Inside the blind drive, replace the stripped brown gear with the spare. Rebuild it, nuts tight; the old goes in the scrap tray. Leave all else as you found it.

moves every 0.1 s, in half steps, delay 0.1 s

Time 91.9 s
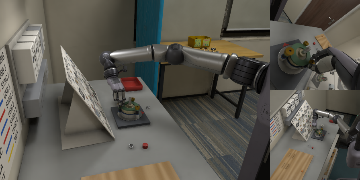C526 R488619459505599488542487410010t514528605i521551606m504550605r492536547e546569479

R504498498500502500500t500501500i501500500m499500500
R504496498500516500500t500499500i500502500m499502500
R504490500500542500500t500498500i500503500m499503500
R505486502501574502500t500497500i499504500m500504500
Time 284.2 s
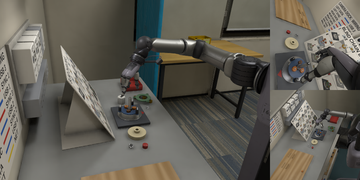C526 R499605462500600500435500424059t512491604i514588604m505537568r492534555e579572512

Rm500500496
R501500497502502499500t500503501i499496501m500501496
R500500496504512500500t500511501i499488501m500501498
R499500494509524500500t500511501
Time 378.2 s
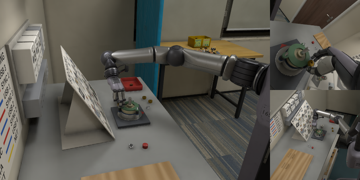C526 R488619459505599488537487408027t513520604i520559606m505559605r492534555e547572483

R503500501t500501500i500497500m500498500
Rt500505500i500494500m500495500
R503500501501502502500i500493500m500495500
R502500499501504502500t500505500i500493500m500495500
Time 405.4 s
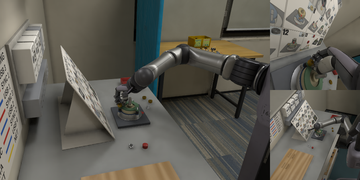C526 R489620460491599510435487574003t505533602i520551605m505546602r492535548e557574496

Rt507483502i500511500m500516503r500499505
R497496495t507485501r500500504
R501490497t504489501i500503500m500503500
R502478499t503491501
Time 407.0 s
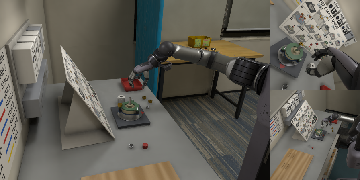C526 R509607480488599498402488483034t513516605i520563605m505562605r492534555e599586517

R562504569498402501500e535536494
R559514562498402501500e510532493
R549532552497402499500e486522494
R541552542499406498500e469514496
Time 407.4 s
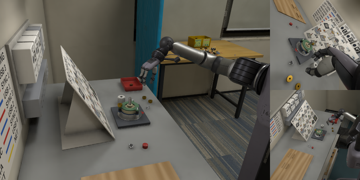C526 R520608492490599491427487433034t513516605i520563605m505562605r492534555e608592516

R527570527499414498500
R513580513502426499500
R504572504502444499500
R502556499502460499500
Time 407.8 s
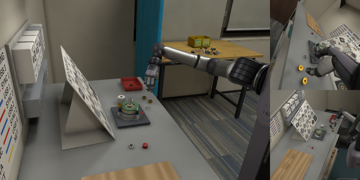C526 R524620497496599487467487406034t513516605i520563605m505562605r492534555e603594515

R501532497500476500500
hold
hold
hold
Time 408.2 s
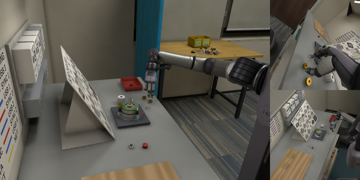C526 R524626497498599487481486403034t513516605i520563605m505562605r492534555e599594515

hold
hold
hold
R499498498
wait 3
R497514495502500499500
R496528493
R497536495
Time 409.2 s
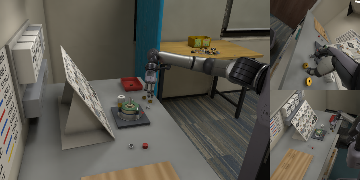C526 R524627497498599487481487403034t513516605i520563605m505562605r492534555e599594515

R500534496
R501528497
R501524497
hold
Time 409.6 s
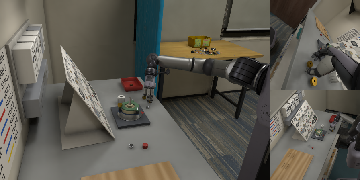C526 R524633496498599487481487403034t513516605i520563605m505562605r492534555e599595515

hold
hold
Rt500504500i500496500m500496500
Rt500505500i500495500m500495500
Ri500495500
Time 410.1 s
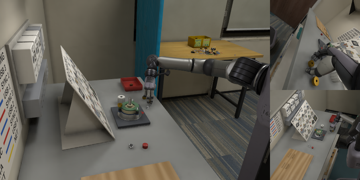C526 R524634496498599488481488403031t513517605i520561605m505560605r492534555e599595515

Rt500505500i500495500m500495500
Rt500505500i500495500m500495500
Rt500505500i500495500m500495500
R499500498t500505500i500495500m500495500
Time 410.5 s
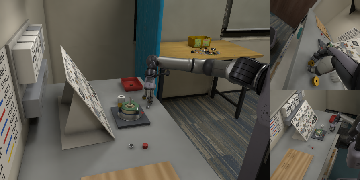C526 R524634496498599488481488403019t513523605i520554605m505554605r492534555e599595515

Rt500505500i500495500m500495500
Rt500501500i500498500m500499500
Rt500506498i499498499m500498499r500500499
Rt500512496i498496498m500496497r500500497
Rt501515495i498494498m499494497
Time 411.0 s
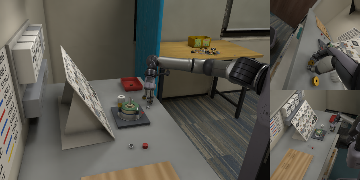C526 R524634496498599488481487403014t513525605i520552606m505552606r492534555e599595515

hold
Ri499492498m500493498r500500498
R501498497r500500498
R501492497t500509498i500493498m500496499r500500498
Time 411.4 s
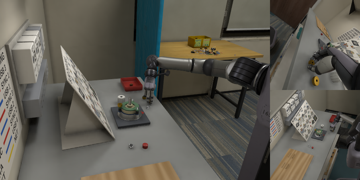C526 R524634496498599488481487403012t513527604i520552606m505551605r492534552e599595515

R501484497i499494498r500500498
R501478497r500500498
R501474497t501510497m500496498r500500498
R499468498
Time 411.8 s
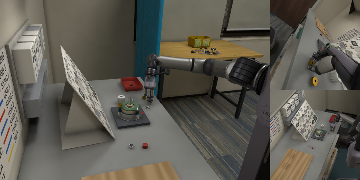C526 R524632496498599488481487403013t512526605i520551605m505551605r492534550e599595515

R499466498e493500499
R499472498r500501499
hold
hold
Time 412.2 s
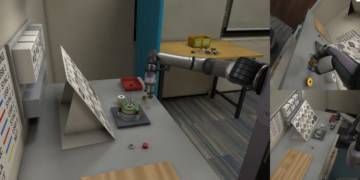C526 R524627496498599488481487403013t512526605i520551605m505551605r492534548e598594515

hold
Rr499501499
R501496497
R501478497500496500500
R501452497500490500500
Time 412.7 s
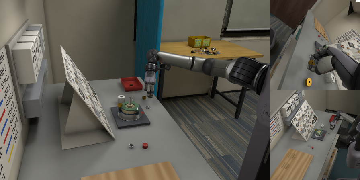C526 R524627496498599488481487403013t512526605i520551605m505551605r491536547e598594515

R497424495500482500500
R488406486500474500500
R467408465500462500500
R443424441500450500500
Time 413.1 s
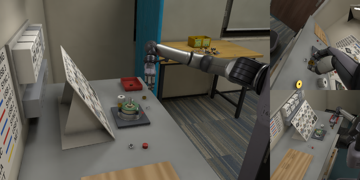C526 R523614495499599487492487401013t513526605i520551605m505551605r491536547e594591515

R422452416500440500500
R408480403500438500500
R411508404500438500500t502512496i499494498m500495498
R424530417501444502500t502514496i499493498
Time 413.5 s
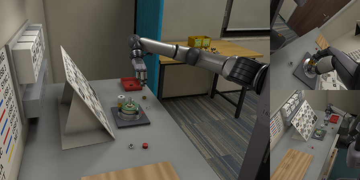C526 R510606482504599487527487405012t513526605i520551605m505551605r491536547e574580509

R451544444501456502500
R474546471501470502500m499494498
R493532490i499492497
Rt501511496i499493497m500495498
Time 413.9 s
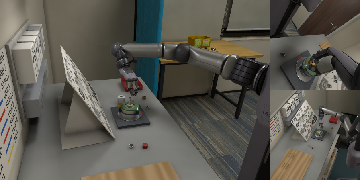C526 R501614473507599489550487414012t513527604i520552606m505551605r491536547e558573496

R502502499501498502500t500509497i499494498m500497498
hold
hold
R501502497
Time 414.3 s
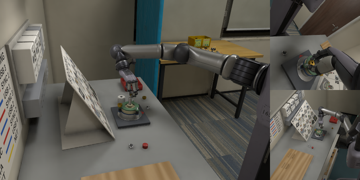C526 R501615473507599489551487415012t513526604i520552605m505551605r491536547e557573495

R501506497
R502510499
R502512499
R502512499
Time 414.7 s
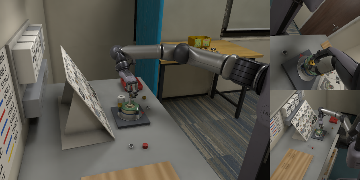C526 R501616473507599489551487415012t513526604i520552605m505551605r491536547e557573495

R502510499
hold
hold
hold
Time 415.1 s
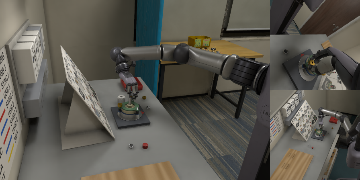C526 R501618473507599489551487415012t513526604i520552605m505551605r491536547e556573495

hold
R501504497
R501506497
R501506497
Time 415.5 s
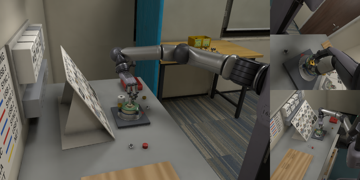C526 R501618473507599489551487415012t513526604i520552605m505551605r491536547e556573495

hold
R502500499
Rt501510497i499493498m500496499
Rt501509498m500497500
R501498497499504498500t501511497m500496499
R502498499499524498500t501513496i499491497m500495498
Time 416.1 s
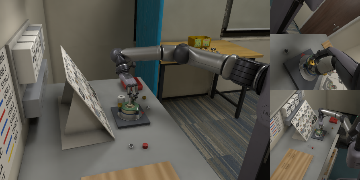C526 R501619473507599489551487415012t513527604i520552605m505551605r491536547e557573495

R504498498500548500500t502514496
R504498500501576502500i498491497m500494498
R506498499501596502500t502515495
R506498499498608501500t503516495i498491497m500493497
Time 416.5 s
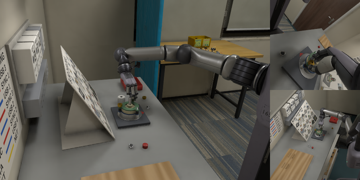C526 R501619473504599488530488405011t512527604i521551605m505550605r491536547e563575501

R505498497498612501500t503518494i498490497
R504498498498612501500t504520493i498489496m499491496e605530548
R505500497500612500500t505521492i498489496
R505500497500614500500
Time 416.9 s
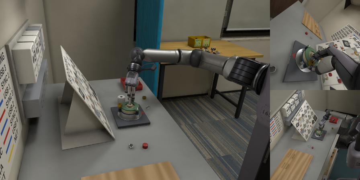C526 R501619473496599489466488407011t511527604i520551605m505550605r491536547e581583512

R503500496500614500500
R504498494499612503500e547484512
R504498494499608503500
R503500492499608503500
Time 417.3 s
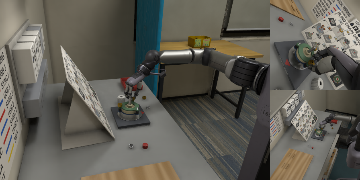C526 R502619473490599494415489448010t512528604i521551605m504550605r491536547e593582516

R501500493501610502500i497488495
R499498494501614502500
R499498494501616502500
R499498494501616502500
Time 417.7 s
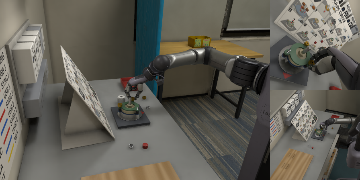C526 R502619473488599501401488510011t511528604i520551605m504550605r491536547e591580516

R497498495503612501500
R497498495503600501500
R498496496504584500500
R498496496504556500500
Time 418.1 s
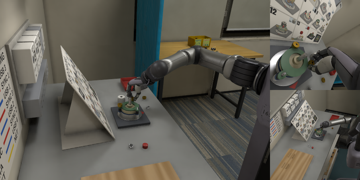C526 R502619472490599508428488569011t512528604i519551605m504550605r491536547e574578509

hold
R499498498502510499500
hold
hold
